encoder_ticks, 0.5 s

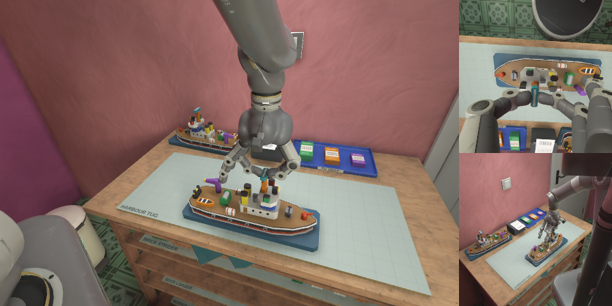R joints 33 24 40 114 -36 57 -114, 539 7 162, 0 0 -100, -45 89 -1, 7, tips 0 -18 157, 30 95 176, 0 13 159, -30 95 176. Torso joints 702. Base. Camera 191 -269 505, 56 64 -53, 73 -68 -5
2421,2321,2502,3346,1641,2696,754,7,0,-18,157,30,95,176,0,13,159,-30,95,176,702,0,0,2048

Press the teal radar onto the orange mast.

2410,2343,2490,3351,1630,2672,776,0,0,0,147,30,96,176,0,-15,140,-30,95,176,702,0,0,2048
